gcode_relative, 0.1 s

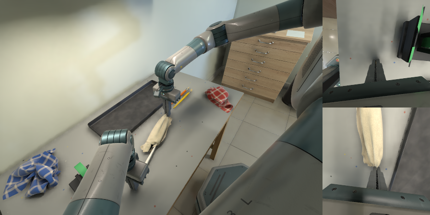R 552 60 795, 1 -4 -100, 100 3 1, 3. L 433 431 796, 1 0 -100, 97 24 1, 3. Base. Camera 194 531 1378, 48 -56 -67, -79 -61 -5

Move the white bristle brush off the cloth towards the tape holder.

T1 G91 G1 X0.0 Y0.0 Z0.0 A0.0 B0.0 C0.0 S0.0
T2 G91 G1 X-0.2 Y3.1 Z0.0 A0.0 B0.0 C0.0 S0.1
